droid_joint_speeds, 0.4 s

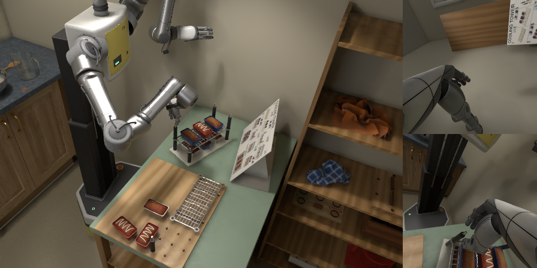R joints 45 49 -46 124 100 -83 -55, 446 -115 240, 0 0 -100, -63 78 0, 31, tips 15 27 134, 25 74 136, 7 74 135, -11 75 131. L joints 144 24 -128 139 -107 101 -73, 457 232 515, 31 88 -37, -92 18 -35, 104, tips 9 10 133, 25 -112 135, 6 -113 135, -11 -113 131. Torso joints 930. Camera 836 -1296 1245, -16 74 -66, 96 27 7

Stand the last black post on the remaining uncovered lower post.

[-0.40, 0.48, 0.26, 0.01, -0.05, 0.31, 0.09, 0.70, 0.000, 0.000, 0.000, 0.000, 0.000, 0.000, 0.000, 0.000, 0.000, 0.000, 0.000, 0.000, 0.00, 0.01, -0.01, 0.00, -0.01, 0.00, 0.00, 0.00, 0.000, 0.000, 0.000, 0.000, 0.000, 0.000, 0.000, 0.000, 0.000, 0.000, 0.000, 0.000, 0.000]
